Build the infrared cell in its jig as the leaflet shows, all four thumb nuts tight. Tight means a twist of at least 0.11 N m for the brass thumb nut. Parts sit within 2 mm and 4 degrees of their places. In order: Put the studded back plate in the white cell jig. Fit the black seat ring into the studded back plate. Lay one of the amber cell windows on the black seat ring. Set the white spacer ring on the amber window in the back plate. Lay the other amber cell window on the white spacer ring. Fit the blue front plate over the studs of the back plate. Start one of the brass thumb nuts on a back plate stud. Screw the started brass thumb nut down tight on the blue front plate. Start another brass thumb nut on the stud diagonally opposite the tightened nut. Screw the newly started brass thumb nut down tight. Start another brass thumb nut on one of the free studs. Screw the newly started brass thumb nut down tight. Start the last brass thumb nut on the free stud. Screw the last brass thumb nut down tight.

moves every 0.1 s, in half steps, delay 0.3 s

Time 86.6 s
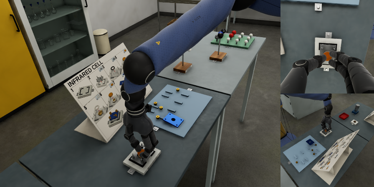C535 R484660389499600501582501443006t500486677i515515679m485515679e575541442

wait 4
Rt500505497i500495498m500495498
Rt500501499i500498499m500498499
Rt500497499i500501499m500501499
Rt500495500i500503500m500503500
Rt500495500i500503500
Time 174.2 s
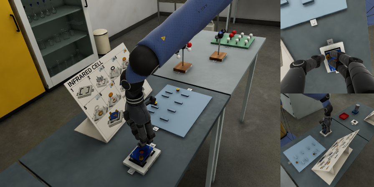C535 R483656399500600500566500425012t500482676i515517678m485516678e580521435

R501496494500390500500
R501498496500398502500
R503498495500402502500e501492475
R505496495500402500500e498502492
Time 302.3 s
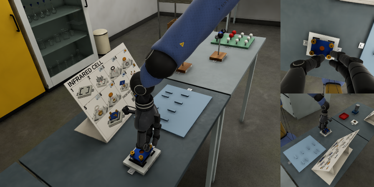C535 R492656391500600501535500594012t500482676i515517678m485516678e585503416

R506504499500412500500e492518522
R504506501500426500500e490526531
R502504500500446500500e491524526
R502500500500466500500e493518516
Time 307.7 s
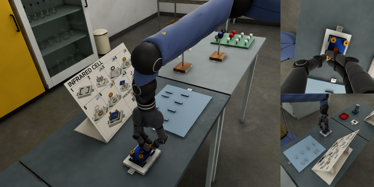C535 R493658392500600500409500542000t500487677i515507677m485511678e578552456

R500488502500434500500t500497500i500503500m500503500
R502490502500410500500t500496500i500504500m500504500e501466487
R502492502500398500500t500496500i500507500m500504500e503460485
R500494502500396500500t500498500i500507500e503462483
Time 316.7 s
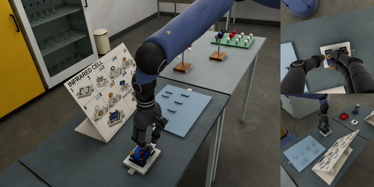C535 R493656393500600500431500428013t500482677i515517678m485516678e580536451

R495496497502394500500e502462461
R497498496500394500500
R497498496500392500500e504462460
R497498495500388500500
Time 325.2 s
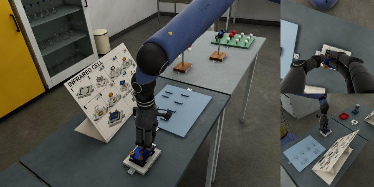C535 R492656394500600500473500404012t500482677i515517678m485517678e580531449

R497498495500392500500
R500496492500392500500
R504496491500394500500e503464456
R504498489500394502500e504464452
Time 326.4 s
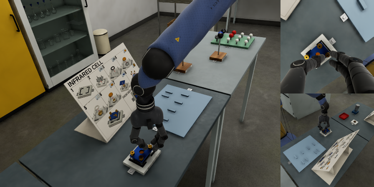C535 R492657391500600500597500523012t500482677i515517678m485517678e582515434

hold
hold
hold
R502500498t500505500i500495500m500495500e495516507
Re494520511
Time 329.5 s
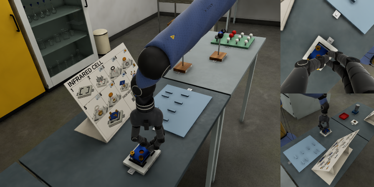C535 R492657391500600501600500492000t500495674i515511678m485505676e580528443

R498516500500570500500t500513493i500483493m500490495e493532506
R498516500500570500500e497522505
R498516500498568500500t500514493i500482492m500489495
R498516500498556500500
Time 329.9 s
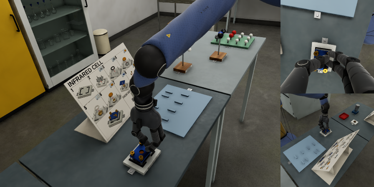C535 R491657391500600501580500440000t500495674i515511678m485505676e579535447

R498516500500542500500t500516492i500481492m500488495
R498516498500526502500
Rt500517491i500479491m500487494
hold
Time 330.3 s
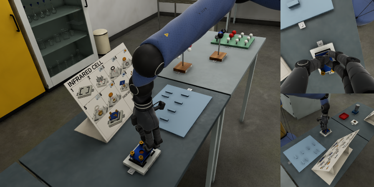C535 R491657392500600500550500413000t500495673i515511678m485505676e578538449

Rt500518490i500478490m500487493
hold
Rt500519489i500477489m500486492
R500516498500506500500
R498516498500530500500t500521488i500476489m500485492e496520503
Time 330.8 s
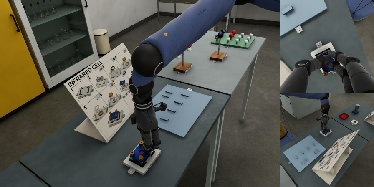C535 R491657392500600500541500409000t500495673i515511678m485504676e578539449

R498516500500556502500e498508502
R498516500500558502500t500522487i500475488m500484492e501506504
R498516500500544502500
R498516498500526502500t500523486i500474487m500483491
R496516499
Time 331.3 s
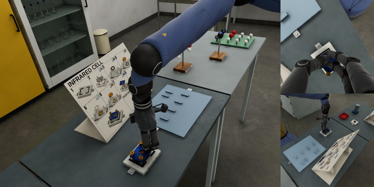C535 R491657392501600500517500401000t500496673i515511678m485504675e578539449

hold
hold
R495512497t500517490i500480490m500489494
R495508497t500489502i500507500m500515503
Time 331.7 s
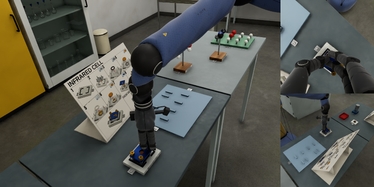C535 R491657393501600500502500400000t500496673i515511678m485504675e578540449

R495494497t500457505i500536502m500541505
R496474499t500448505i500546501m500548504
R500452498t500456502i500541500e511454496
R505438497499500506500t500475498i500525498m500526498e518436500
R509432496500500520500i500511498e533444538
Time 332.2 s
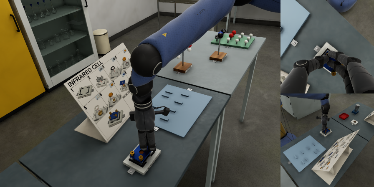C535 R490657393501600500502500400009t500485675i515517678m485516678e578540449

R514436499499500533500e544470583
R520438500498500547500m500503499e558480610
R524440499496500558500e568482617
R532444495494500560500e567488606
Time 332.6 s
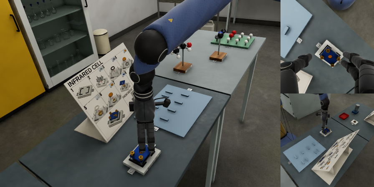C535 R490645393494600501501501400096t500440677i515559678m485557679e583528452

R535452493496500558500e562492591
R535468493497498546500e545502566
R531484493496498531500e530508547
R527494494e518508529
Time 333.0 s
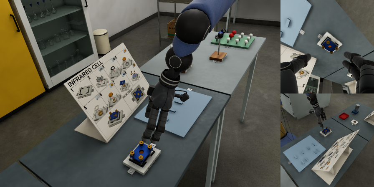C535 R494632393456590498501499400100t500438676i515561678m485560678e596522475

R529498494499500504500
R529498494
R529498494
R525500495500500498500
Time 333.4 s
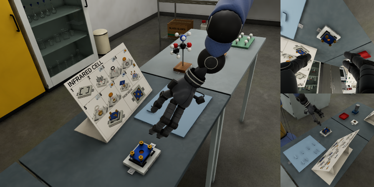C535 R501627392435576496502497400100t500438676i515561678m485560678e603521485

R523500495
R518498496
R511498496
hold
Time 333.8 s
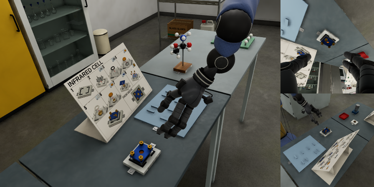C535 R507627391435576496502496400100t500438676i515561678m485560678e605521486

R503498495
hold
hold
hold
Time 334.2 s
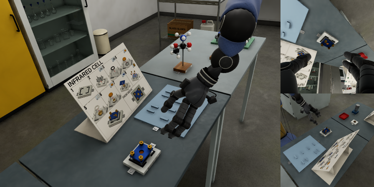C535 R509627391435576496502496400100t500438676i515561678m485560678e605521487

hold
hold
hold
hold
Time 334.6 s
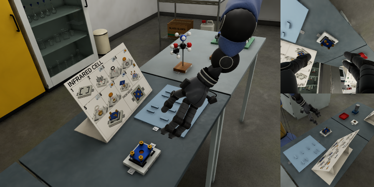C535 R510627391435576496502496400100t500438676i515561678m485560678e605520487

hold
hold
hold
hold
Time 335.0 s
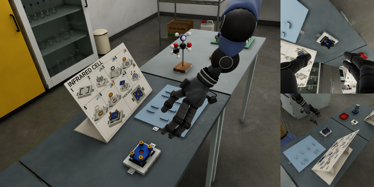C535 R510627391435576496502496400100t500438676i515561678m485560678e605520487

done
